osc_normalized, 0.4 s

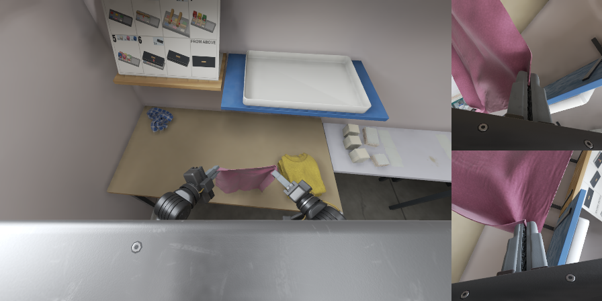R 349 -180 1048, 81 53 -26, -7 52 85, 3. L 365 35 1051, 74 -51 -44, 64 34 69, 2. Base. Head 0 60. Camera 117 0 1620, 50 0 -87, 0 -100 0

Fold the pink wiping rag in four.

[-0.003, -0.002, 0.002, -0.304, -0.213, 0.096, 0.91, 0.000, 0.000, 0.000, 0.000, 0.000, 0.000, 1.00, 0.000, 0.000, 0.000, 0.000, 0.000]
